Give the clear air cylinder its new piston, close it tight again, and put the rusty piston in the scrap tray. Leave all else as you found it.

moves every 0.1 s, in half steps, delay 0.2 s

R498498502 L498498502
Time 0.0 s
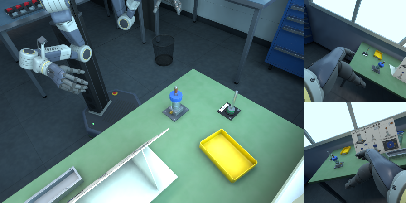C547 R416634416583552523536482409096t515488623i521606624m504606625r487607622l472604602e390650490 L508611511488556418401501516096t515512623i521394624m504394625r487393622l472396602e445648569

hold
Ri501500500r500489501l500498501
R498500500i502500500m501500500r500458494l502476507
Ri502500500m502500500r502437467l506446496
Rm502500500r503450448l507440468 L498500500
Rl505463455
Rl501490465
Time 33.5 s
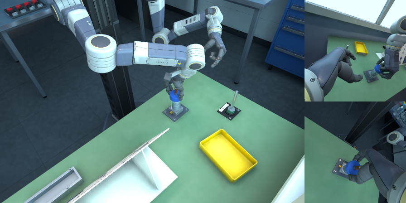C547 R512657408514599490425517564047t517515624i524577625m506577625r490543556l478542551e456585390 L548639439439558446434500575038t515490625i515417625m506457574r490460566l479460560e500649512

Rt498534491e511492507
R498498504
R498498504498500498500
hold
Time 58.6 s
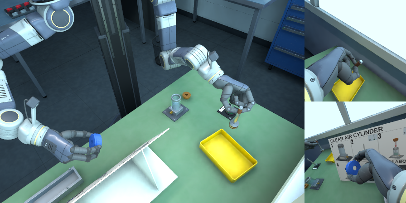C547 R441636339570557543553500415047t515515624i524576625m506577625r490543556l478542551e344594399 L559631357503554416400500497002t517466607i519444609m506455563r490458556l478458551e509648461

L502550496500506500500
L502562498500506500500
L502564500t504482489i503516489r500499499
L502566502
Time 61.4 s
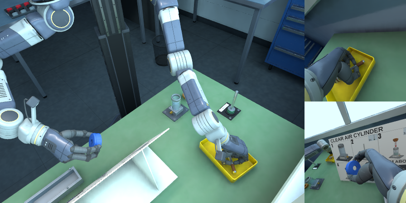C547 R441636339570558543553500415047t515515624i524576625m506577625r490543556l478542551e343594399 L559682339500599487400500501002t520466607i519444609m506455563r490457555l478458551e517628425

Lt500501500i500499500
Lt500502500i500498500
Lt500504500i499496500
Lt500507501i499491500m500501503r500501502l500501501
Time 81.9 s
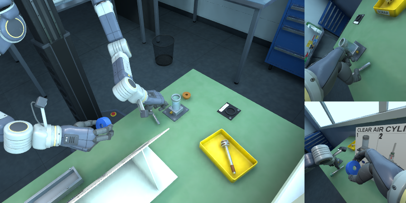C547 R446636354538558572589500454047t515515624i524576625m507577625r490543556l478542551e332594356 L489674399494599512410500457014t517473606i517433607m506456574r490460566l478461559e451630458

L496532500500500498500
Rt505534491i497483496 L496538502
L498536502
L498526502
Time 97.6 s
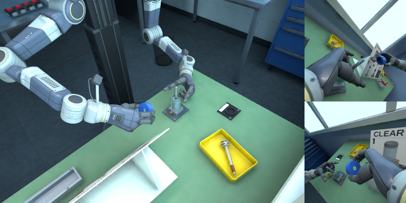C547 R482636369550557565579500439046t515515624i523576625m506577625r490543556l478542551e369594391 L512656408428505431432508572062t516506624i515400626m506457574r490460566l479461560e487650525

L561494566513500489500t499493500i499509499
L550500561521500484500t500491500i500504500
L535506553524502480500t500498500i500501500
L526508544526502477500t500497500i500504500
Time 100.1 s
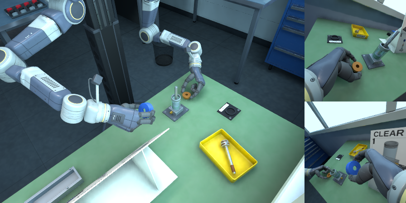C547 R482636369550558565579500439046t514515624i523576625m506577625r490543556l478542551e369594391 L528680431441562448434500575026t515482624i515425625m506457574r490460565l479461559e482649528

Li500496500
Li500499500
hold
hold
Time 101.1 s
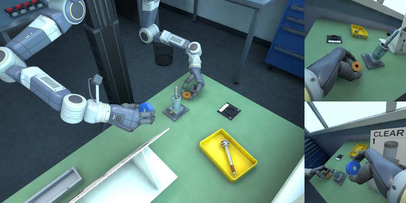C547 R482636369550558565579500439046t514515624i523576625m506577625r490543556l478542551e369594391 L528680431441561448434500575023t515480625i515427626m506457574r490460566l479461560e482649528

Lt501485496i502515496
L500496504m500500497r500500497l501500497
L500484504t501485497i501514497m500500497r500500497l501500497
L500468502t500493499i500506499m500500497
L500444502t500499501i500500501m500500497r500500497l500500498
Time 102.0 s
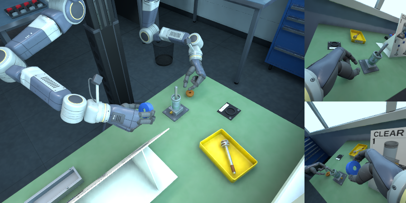C547 R482636369550558565579500439046t514515624i523576625m506577625r490543556l478542551e369594391 L528664431441562448434500575005t516468623i516438624m506457567r490460560l479461554e483650527

Rt502534491m501483495 Lm500500502r500500502l500500502
L503502506t500506500i500495500m500500502r500500502l500500502
L514508515t500514500i500486500m500500502
L522516522t500514500i500486500m500500502l500500501
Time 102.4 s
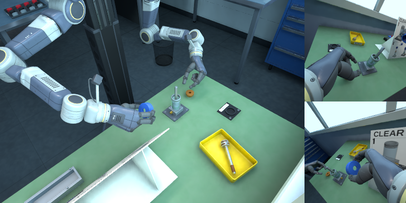C547 R482636369550558565579500439046t514515624i524576625m507577625r490543556l478542551e369594391 L528663431441561448434500575016t515474624i515431625m506457572r490460565l479461558e483650526

L526520523m500500502
L527522525
L527522525
L527520525
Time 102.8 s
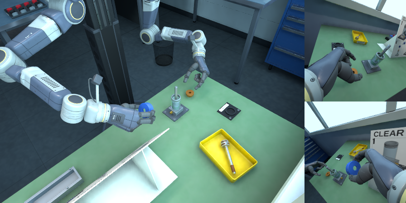C547 R482636369550558565579500439046t513515624i524576625m507577625r490543556l478542551e369594391 L534668435441561448434500575036t515488624i515418625m506457574r490460566l479461559e484650525

L524518524
L522516520
L513510513
hold
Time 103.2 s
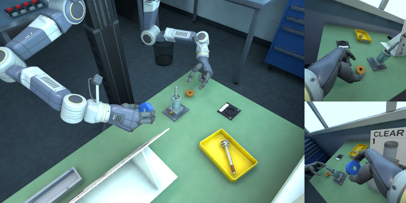C547 R482636369550558565579500439046t513515624i524576625m507577625r490543556l478542551e369594391 L539672440441561447434500575036t515488624i515418625m506457574r490460566l479461559e485650523

hold
Rt505534491
hold
hold
hold
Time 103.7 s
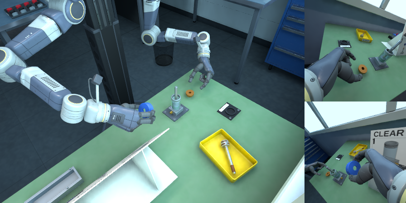C547 R482636369550558565579500439047t514515624i524576625m507577625r490543556l478542551e369594391 L540672440441561448434500575036t515488624i515418625m506457574r490460566l479461559e485650522

L487512493t500495500i500505500
L476524482t500494500m500500499
L472528479t500496500i500503500m500499500
L474526480502500500500t500497500i500503500
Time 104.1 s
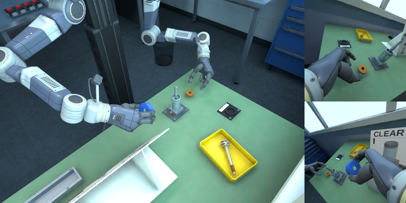C547 R482636369550558565579500439047t515515624i524576625m507577625r490543556l478542551e369594391 L538674439441561448434500575033t515486624i515420625m506457574r490460566l479461559e484650524

L481520486t500492499i500508499m500500498r500499498l500499498
L487514491t500499500i500502500m500501500r500499500l501500500
L494506497t500503500i500498500m500500501l500500501
L496502500i500495501
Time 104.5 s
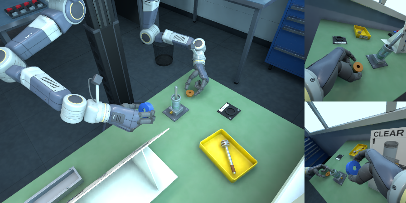C547 R482636369550558565579500439047t515515624i524576625m507577625r490543556l478542551e369594391 L533680435441562448434499575023t515479624i515427625m506456573r490460565l478461558e483650526

Li500498500
hold
hold
L500498502498500500500t500494500i499508500
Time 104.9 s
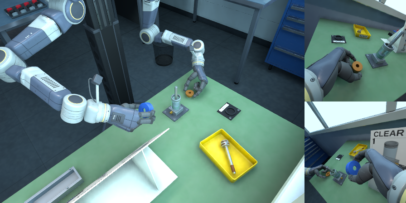C547 R482636369550558565579500439047t515515624i524576625m507577625r490543556l478542551e369594391 L532680434441562448434499575030t515484624i515423625m506456575r490459566l478461560e483650526

Li499510500
Li500504500
Lt500498500i501502500
Lt500493499i501507499m500500498r500500499l501500499
Lt501487498i502513497m500500497r500500497l501500497
L498498502t501486497i502514496m500500497
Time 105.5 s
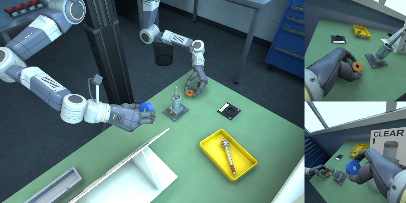C547 R482636369550558565579500439047t515515624i524576625m507577625r490543556l478542551e369594391 L532680434441561448434500575024t515480624i515428626m506456575r490459566l478461560e483650526

Lt501485497i502515496m500500497r500500497l501500497
L500496502i501514497m500500497r499500497l501500498
L500492502m500500497l500500498
L500488502t502485497m500500497r500500497l500500498
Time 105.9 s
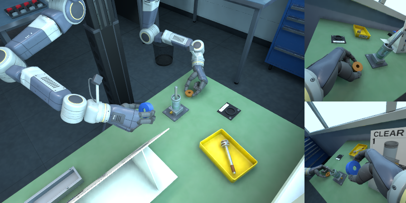C547 R482636369550558565579500439047t515515624i524576625m507577625r490543556l478542551e369594391 L532680434441562448434500575021t515479624i515430625m507456571r491459562l479461556e483650526

L500490502
L500494502m500500497r500499497l500499498
hold
Lm500500497r500499498l500499498
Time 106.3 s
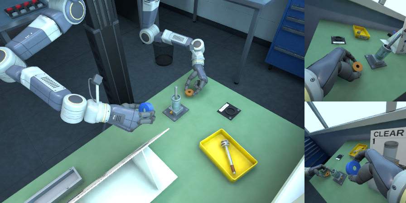C547 R482636369550558565579500439047t515515624i524576625m507577625r490543556l478542551e369594391 L532679434441562448434500575021t515479624i515430625m507456567r490460559l479461554e483650526

hold
L500492502
L500470502m500499499r499499499l500499499
L500444504
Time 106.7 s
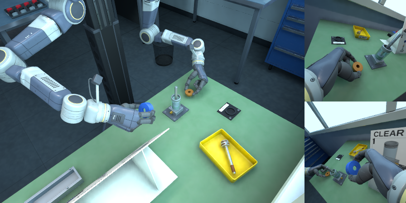C547 R482636369550558565579500439047t515515624i524576625m507577625r490543556l478542551e369594391 L532678434441562448434500575021t515478624i515430625m507456564r490459557l478460552e483650526

L500420504
L498402502
L498396502t502486497i502513497r500499499
L498400498t500494499i501506499
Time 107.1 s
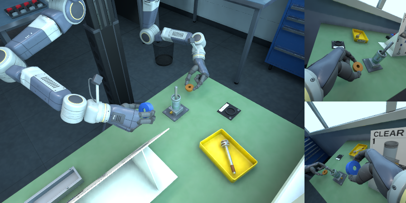C547 R482636369550558565579500439047t515515624i524576625m507577625r490543556l478542551e369594391 L532664434441562448434500575009t516471623i516438624m507455563r490458556l478459551e484650525

L486408481t498509503i498490503m500501508r500502507l501502506
L477432474i498488503
L486468485
L496492498r500500502
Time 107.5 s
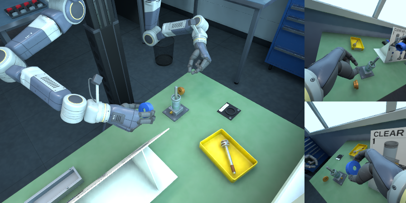C547 R482636369550558565579500439047t515515624i524576625m507577625r490543556l478542551e369594391 L530643431441562448434500575006t516468623i516439624m507456567r490459560l479460554e489650519

Lm499500502r500500502l500500502
L500498504
Lm500500502r500500502l500500502
Lm500500502r500500502
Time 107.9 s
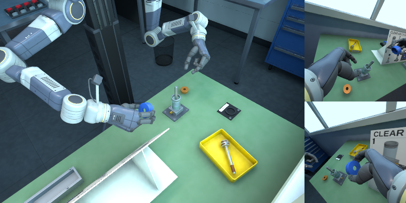C547 R482636369550558565579500439047t515515624i524576625m507577625r490543556l478542551e369594391 L529641430441562448434500575014t515474624i515433625m506456572r490460564l478461558e490650519

L500500502t500505501i501495501m500499504
Lt500517502i500482502m499494526
Lt500528501i503473501m498470546
Lt501529498i507474499m501447544
Lt501520497i506482497m504447524
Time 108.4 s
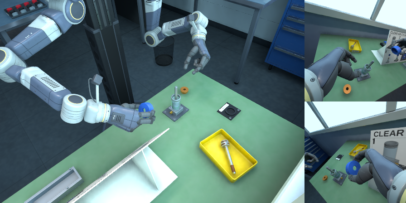C547 R482636369550558565579500439047t515515624i524576625m507577625r490543556l478542551e369594391 L529641430441561448434500575033t514485626i517419627m504455590r490460566l478461559e490650518

Lt500512497i503490498m500466506
Li502495499m500485500
hold
hold
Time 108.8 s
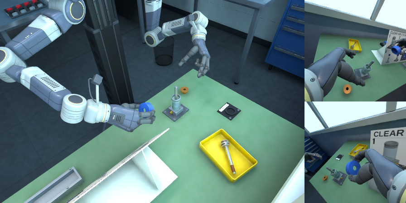C547 R482636369550558565579500439047t515515624i524576625m507577625r490543556l478542551e369594391 L529641430441561448434500575096t515511624i523395625m507397626r490460566l478461559e490650518

L499512508505500493500t500496501i500505501m500504500
L497526512511500487500t500489502i500512501m500512500
L498538516516500482500t500486501i500510500
L498544520520500478500t500488500i500506499m500511500
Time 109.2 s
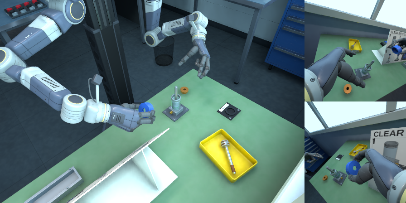C547 R482636369550558565579500439047t515515624i524576625m507577625r490543556l478542551e369594391 L529643431443565450434500575096t515509624i524400626m506397626r490460566l478461559e489650520

L496548520522500476500t500491500i500507499m500511500
L496548520522500476500t501500500i500500499m500501500
L496548520522500476500t500494500i500504500m500503500r500500499l501500499
L494550521520500474500t500497500i500505500m500505500r501500500l501500500
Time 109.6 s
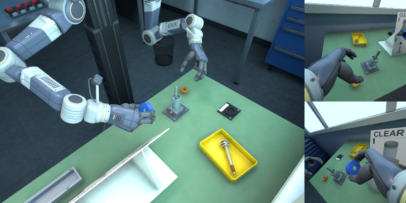C547 R482636369550558565579500439047t515515624i524576625m507577625r490543556l478542551e369594391 L529654435455580461434500575068t515494625i524412626m506412626r490460566l478461559e486650524

L496550520520500474500m500505500r500500501
L496548520520500476500i500501500m500501500r500500501
L498540518518500480500t500493500i500502500m500502499r500500499
L497530512515500484500t500499500i500501500m500501500r500500499
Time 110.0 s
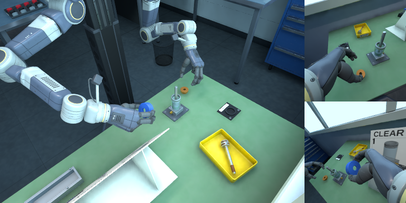C547 R482636369550558565579500439047t515515624i524576625m507577625r490543556l478542551e369594391 L529666440472593475434501575061t515492625i524416625m506415626r490460566l479461559e482649531

L499518508t500498500i500503500m500503500
Lt500502500i501500500m500501500
Li500499500r500500501
Li500499500m500499500
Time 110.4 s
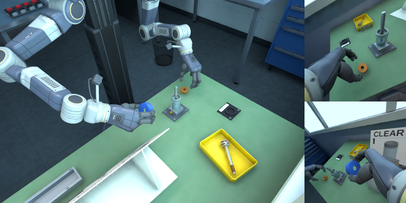C547 R482636369550558565579500439047t515515624i524576625m507577625r490543556l478542551e369594391 L528672442481597483434500575057t515489625i524418625m506417625r490460566l479461559e482649533

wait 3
L494514499t500496500i500505500m500505500
L489530493
L489532493t500496500
L491526495r500500499
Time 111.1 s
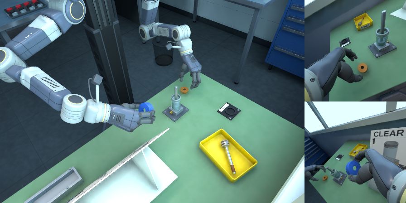C547 R482636369550558565579500439047t515515624i524576625m507577625r490543556l478542551e369594391 L528674441480596483434500575054t515488625i524419626m506419625r490460566l479461559e481648534

L494520497t500492499i500504499m500504499r500500498l500500499
L494514499t500499500i500501500m500501500r500500499l500501500
L496506500i500499500m500499500r500500501l500500501
Lt500503500r500500501l500500501
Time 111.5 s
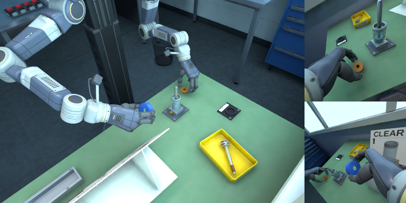C547 R482636369550558565579500439047t515515624i524576625m507577625r490543556l478542551e369594391 L526679440480596483434500575044t515482624i524424625m506423625r490460565l479461559e481648535

L500500502502500500500
hold
hold
Lt500495500i500504500m500504500
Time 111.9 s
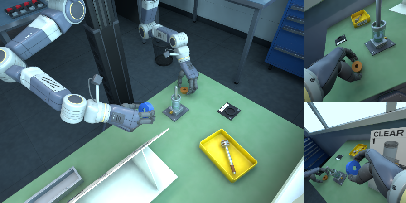C547 R482636369550558565579500439047t515515624i524576625m507577625r490543556l478542551e369594391 L526680440480597483434500575048t515485624i524422625m506422625r490460566l479461560e481648535

Lt500489500i500511500m500511500
Lt500495500i500502500m500502500l500500499
Li500502500m500502500l501500500
Lt500497499i500502499m500502499
